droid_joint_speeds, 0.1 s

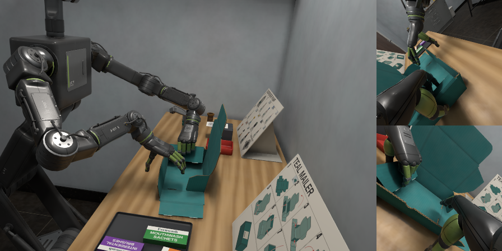R joints 46 38 -70 114 16 -74 67, 475 -103 865, 11 3 -99, 99 11 11, 96, tips 15 -19 120, 20 109 123, 4 113 122, -13 113 118, -28 110 98. L joints 60 25 -69 63 100 -70 -74, 518 83 843, 1 -2 -100, 17 99 -2, 32, tips 17 -17 124, 14 -83 125, 6 -44 72, -10 -41 62, -21 -39 56. Torso joints 457. Base. Camera 634 -1111 1394, -8 94 -32, 99 12 8

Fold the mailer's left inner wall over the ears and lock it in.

[0.00, 0.00, 0.00, 0.01, 0.00, -0.01, 0.00, 0.00, 0.000, 0.000, 0.000, 0.000, 0.000, 0.000, 0.000, 0.000, 0.000, 0.000, 0.000, 0.000, 0.000, 0.000, 0.000, 0.00, 0.01, 0.00, 0.01, 0.00, 0.00, 0.01, 0.83, 0.000, 0.000, 0.000, 0.000, 0.000, 0.000, 0.000, 0.000, 0.000, 0.000, 0.000, 0.000, 0.000, 0.000, 0.000, -0.001, 0.000, 0.000, 0.00]
